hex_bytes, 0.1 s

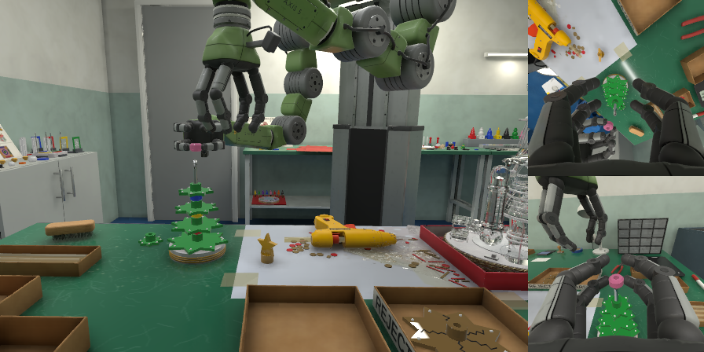R -134 41 640, 4 1 -100, -100 0 -4, 15, tips 18 -16 147, 18 15 146, -18 17 147, -18 -17 147. L -52 13 548, -1 100 0, -63 0 -78, 45, tips 19 31 147, 18 -31 146, -18 -31 147, -18 31 146. Base. Camera 270, 0 18 98, 100 -1 0

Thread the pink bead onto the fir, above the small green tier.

8027FF845800800800E1580080080080080080080080080080080F7FE800800800800800800A27800800800800800800800800800800800800800800800
